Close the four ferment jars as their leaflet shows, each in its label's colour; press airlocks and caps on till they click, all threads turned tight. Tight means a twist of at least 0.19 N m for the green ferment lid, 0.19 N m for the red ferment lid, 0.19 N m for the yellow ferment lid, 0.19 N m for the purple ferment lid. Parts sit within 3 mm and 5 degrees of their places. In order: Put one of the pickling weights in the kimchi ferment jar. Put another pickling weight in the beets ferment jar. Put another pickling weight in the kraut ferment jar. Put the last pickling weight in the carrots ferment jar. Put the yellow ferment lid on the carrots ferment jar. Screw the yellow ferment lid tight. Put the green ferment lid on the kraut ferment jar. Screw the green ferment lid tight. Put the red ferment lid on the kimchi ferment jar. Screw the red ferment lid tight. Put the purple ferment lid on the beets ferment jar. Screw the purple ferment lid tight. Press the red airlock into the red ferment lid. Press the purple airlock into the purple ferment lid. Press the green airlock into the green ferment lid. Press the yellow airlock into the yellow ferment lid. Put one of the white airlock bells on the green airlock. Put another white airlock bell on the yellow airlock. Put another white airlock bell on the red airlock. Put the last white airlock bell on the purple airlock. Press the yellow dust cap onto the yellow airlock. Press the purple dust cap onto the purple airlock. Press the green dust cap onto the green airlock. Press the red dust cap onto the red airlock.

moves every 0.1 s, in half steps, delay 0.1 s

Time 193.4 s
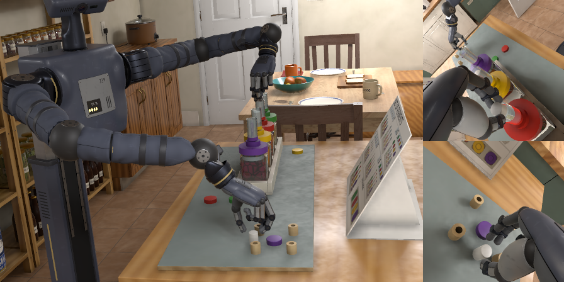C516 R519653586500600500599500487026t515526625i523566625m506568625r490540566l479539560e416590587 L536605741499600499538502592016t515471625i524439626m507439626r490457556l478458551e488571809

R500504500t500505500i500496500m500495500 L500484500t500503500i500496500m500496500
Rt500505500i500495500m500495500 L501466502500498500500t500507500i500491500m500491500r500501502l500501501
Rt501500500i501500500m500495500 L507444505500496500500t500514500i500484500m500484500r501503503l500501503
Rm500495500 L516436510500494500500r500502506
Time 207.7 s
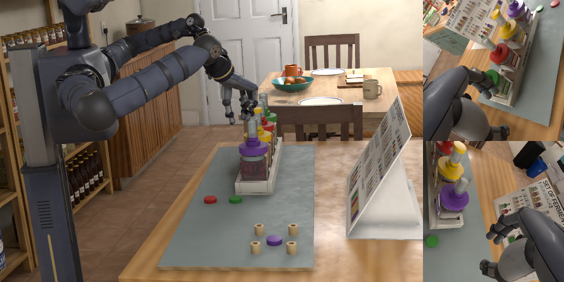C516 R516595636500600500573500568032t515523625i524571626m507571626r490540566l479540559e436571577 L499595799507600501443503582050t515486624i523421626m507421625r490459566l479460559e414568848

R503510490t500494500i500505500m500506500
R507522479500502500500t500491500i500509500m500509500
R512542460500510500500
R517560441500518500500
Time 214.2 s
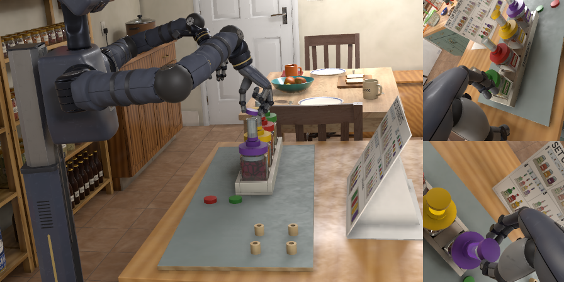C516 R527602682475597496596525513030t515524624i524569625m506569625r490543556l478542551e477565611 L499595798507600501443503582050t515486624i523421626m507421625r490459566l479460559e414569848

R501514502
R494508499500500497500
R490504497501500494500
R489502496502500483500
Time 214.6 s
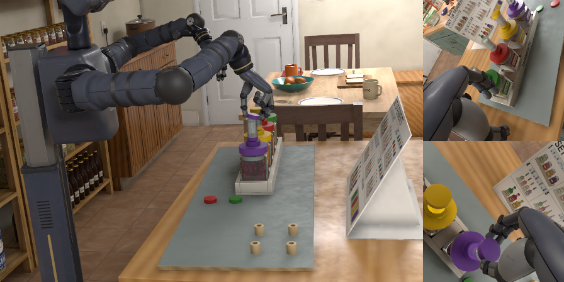C516 R527605682477597495596524513029t515524624i524569625m505568625r490543556l478542551e477566610 L499595799507600501443503582050t515486624i523421626m507421625r490459566l479460559e414569848

R490504497503500472500
R492504499504500469500e479504471
R494506499503500472500
R497502500502500483500
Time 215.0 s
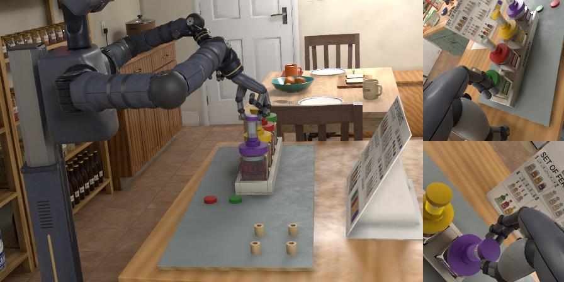C516 R526606682496600497599504513029t515524624i524569625m505568625r490543556l478542551e473568604 L499595798507600501443503582050t515486624i523421626m507421625r490459566l479460559e414569848

R498502501
hold
R500500500500500500500
R499500498
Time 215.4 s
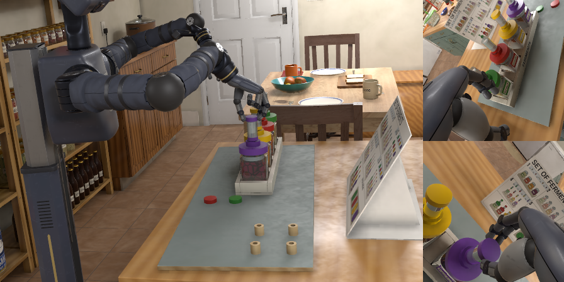C516 R526606682501600498599500513029t515524624i524569625m505568625r490543556l478542551e473568604 L499595799507600501443503582050t515486624i523421626m507421625r490459566l479460559e414569848

R499508498
R500516500
R500520500
R500522500
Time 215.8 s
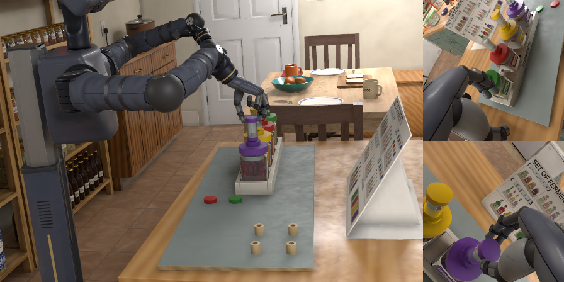C516 R526607682502600498599498513029t515524624i524568625m505568625r490543556l478542551e473569604 L499595798507600501443504582050t515486624i523421626m507421625r490459566l479460559e414569848

R500522500
R500518500
R500510500
R500500500t504534487i497482494m501485494
R500500500
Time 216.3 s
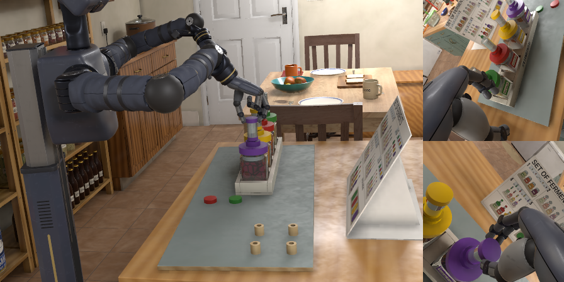C516 R526607682502600498599499513029t515524624i524568625m505568625r490543556l478542551e473569604 L499595798507600501443503582050t515486624i523421626m507421625r490459566l479460559e414569848

hold
hold
hold
R500500500t502526492i498486496m500489496 L498502484
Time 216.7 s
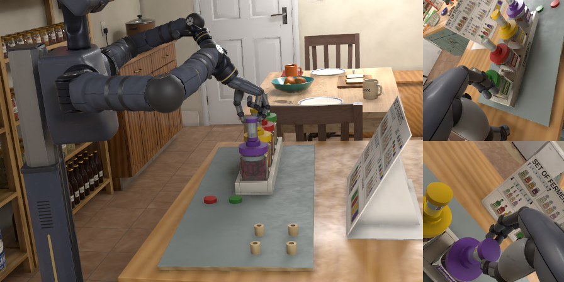C516 R526607682501600498599499513029t515524624i524568625m506568625r490543556l478542551e473569604 L499595798507600501443503582050t515486624i523421626m507421625r490459566l479460559e414569848

R500498500t501509498i499495499m500496499 L493504465
Rt500499500i500501500m500501500 L488508433
R500496500t500498500i500502500m500502500 L481512405500498500500
R500484500t500498500i500503500m500503500 L478514385500494500500
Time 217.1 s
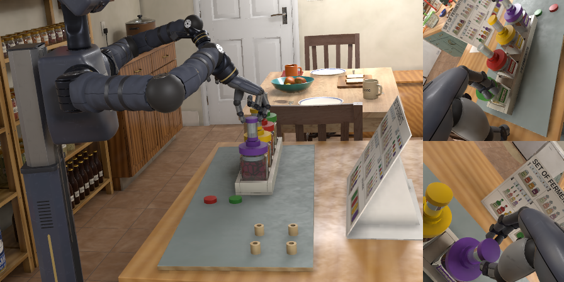C516 R526607682501600498599500513034t514521625i524570625m506570625r490543556l478542551e473569604 L497597785507600501442503582050t515486624i523421626m507421625r490459566l479460559e417568848

R499466498t500497500i500504500m500504500 L476516373498492501500e554484485
R496442485500494500500t501491500i500509500m500509500r500499502l501498502 L476516371500492503500e571474477
R491424466502488499500t501493500i499507500m500507500r500498506l500499503 L481516370500492503500e586472467
R481432431502480499500r500498506l501498505 L485516369498492501500e600474452
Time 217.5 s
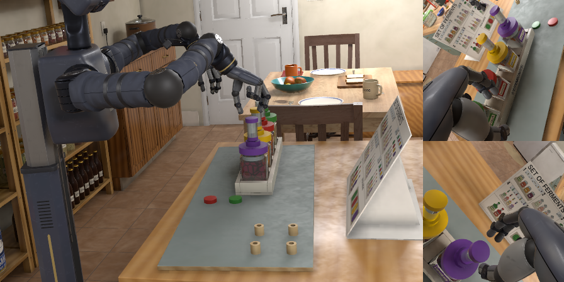C516 R525596679501600498599499517049t515514625i524578625m506579626r490541559l479541553e470564601 L493600758505600502438502578050t515486624i523421626m507421625r490459566l479460559e433563843

R472450400501472502500r500500502l500499503 L490516368498492501500e607472438
R465476382501468502500t500501500r500500502l501498503 L497514367498492501500e612470419
R463494376501466502500r500500502l500499503 L504514367498492501500e611472405
R465508375501466502500r500500503 L511516369498492501500e605482388
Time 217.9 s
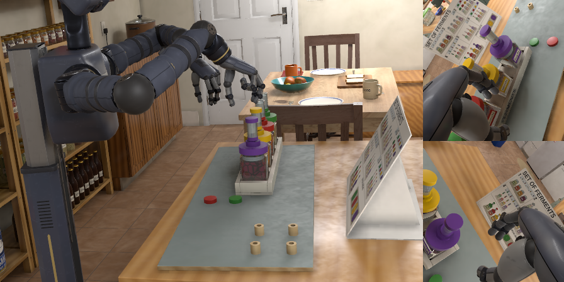C516 R518589655501600499592500539050t515514624i523579625m506579626r490541563l479539557e450566584 L492604729504600502433502574050t515486624i523421626m507421625r490459566l479460559e457557826

R466512376501466502500r500500502 L515516371498492501500e594486380
R464518378501466502500r500500502l500500502 L521514371498492501500e580490375
R466518379500466500500 L527514374498492501500e566496374
R470516391500472500500 L531518375498492501500e553506374
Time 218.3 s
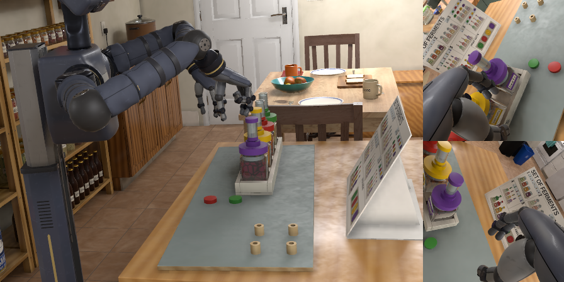C516 R511593628501600500579499561050t515515625i523579625m506579626r490541566l478539560e428570574 L497607701502600501429501571050t515486624i523421626m507421625r490459566l479460559e476555799

R475514410498480501500 L535524377498490501500e540510374
R482512438498490501500 L538538383498490501500e530522377
R489508463 L537552389498492501500e520534384
R495502484 L533572403497492500500
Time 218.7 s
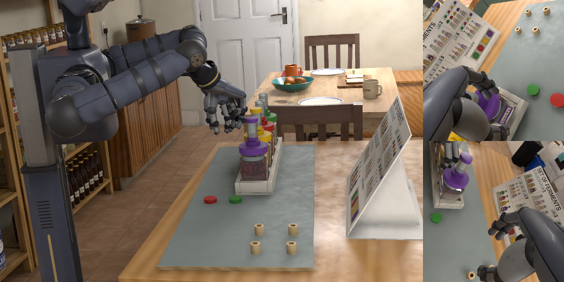C516 R507595614500600500574500568050t515515625i523579625m506579626r490541566l478539560e420571573 L504615675500600501425499566050t515486624i523421626m507421625r490459566l479460559e483559772

L529592418497492500500e508590410
Re503500500 L523610439497492500500e500634436
R501500502500498500500 L518620458498494501500e488652456
L511616478500494500500e479628473
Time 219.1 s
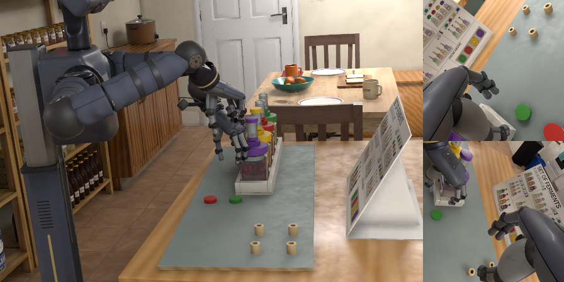C516 R507595613500600500573500568050t515515625i523579625m506579626r490541566l478539560e419571573 L509637659499600500422499562050t515486624i523421626m507421625r490459566l479460559e483583756

L507604492e476600486
L504572499e479572496
L502546503e486544501
L501522504
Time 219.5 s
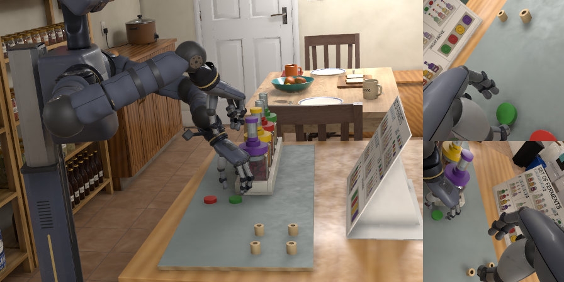C516 R507595613500600500573500568050t515515625i523579625m506579626r490541566l478539560e419571573 L510654658500600501421499561050t515486624i523421626m507421625r490459566l479460559e479599753

hold
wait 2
L500500500
L500502500t500496500i500504500m500504500
L498516501t500495500i500505500m500505500
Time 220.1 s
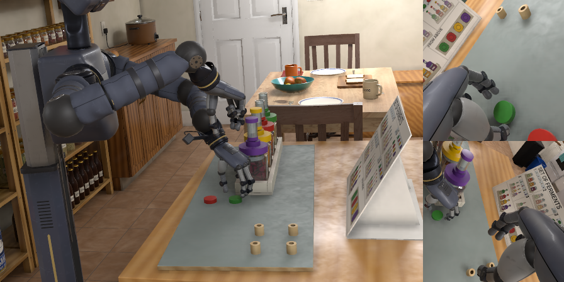C516 R507595613500600500573500568050t515515625i523579625m506579626r490541566l478539560e419571573 L510655658500600500421500561048t515485624i523422626m507421625r490459566l479460559e479600753

L498530501t500495500i500505500m500505500
L500526500t500496500i500505500m500505500
L500514500t500496500i500505500m500505500
L500506500497500500500t500496500i500505500m500505500
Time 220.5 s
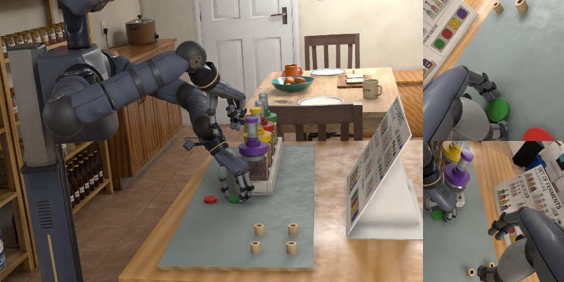C516 R507595613500600500573500568050t515515625i523579625m506579626r490541566l478539560e419571573 L510660658500600501421500561036t515479624i523428626m507428625r490459566l479460559e477603753

Lt500496500i500506500m500505500
L498502501500500500500t500501500i500506500m500499500
Lt500497499i500502499m500501499
Lt501491498i500504498m500504498r500500498l500500499
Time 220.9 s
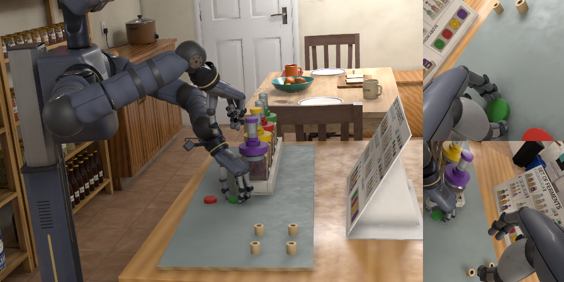C516 R507595613500600500573500568050t515515625i523579625m506579626r490541566l478539560e419571573 L510659658500600500421500561035t515480624i524431626m507430625r490459566l479460559e477603753

L498500501t501484497i499506498m499507498r500500497l500500497
L501486502
L501466502i499506499r500500497l501500498
L500434500i499507498m500507498r500500497l501499498
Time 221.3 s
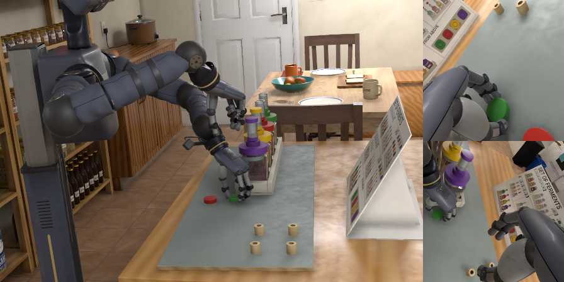C516 R507595613500600500573500568050t515515625i523579625m506579626r490541566l478539560e419571573 L510656658500600500421500561032t515477624i524431625m506431625r490460563l479460556e478602754

L500406500501498502500l501499498e518448501
L501384502502498503500r500500497l500500498e520430497
L500374503504498505500i499507499l500500498e520406497
L503372510505498506500e517394502
